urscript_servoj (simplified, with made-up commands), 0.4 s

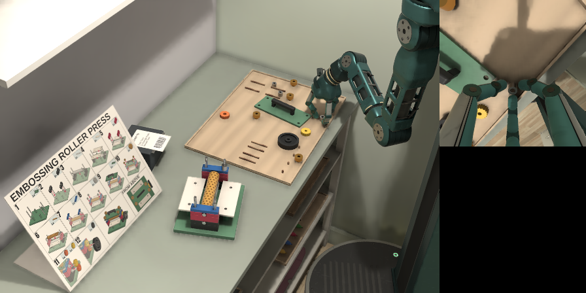R joints 65 -2 115 29 -85 136, 264 -275 26, 0 0 -100, -96 29 0, 25, tips 0 -21 152, 18 10 152, -18 11 152. Torso joints 695. Base. Camera 451 1415 1303, 7 -76 -65, -99 -10 1
servoj([1.1394, -0.0303, 1.9995, 0.5010, -1.4757, 2.3741])
rq_move(211)
set_thumb([0.000, -0.021, 0.152])
set_index([0.018, 0.010, 0.152])
set_middle([-0.018, 0.011, 0.152])
set_torso([0.695])
set_base([0.000, 0.000, 0.0000])

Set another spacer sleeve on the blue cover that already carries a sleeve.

servoj([1.1398, -0.0318, 2.0018, 0.5017, -1.4752, 2.3740])
rq_move(236)
set_thumb([0.000, -0.014, 0.152])
set_index([0.010, 0.006, 0.152])
set_middle([-0.013, 0.007, 0.152])
set_base([0.000, 0.000, -0.0001])
